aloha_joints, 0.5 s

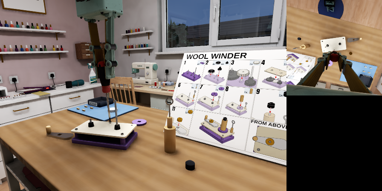R joints -10 25 117 0 38 -166, 661 107 222, 0 0 -100, 8 100 0, 31. Torso joints 160. Base. Camera 208 -296 270, 84 49 -22, 50 -87 -4
[-0.169, 0.443, 2.044, -0.001, 0.657, -2.895, 0.17, 0.160, 0.000, 0.000, 0.000]

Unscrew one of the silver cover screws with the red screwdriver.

[-0.173, 0.444, 2.042, 0.000, 0.656, -2.091, 0.00, 0.160, 0.000, 0.000, 0.000]
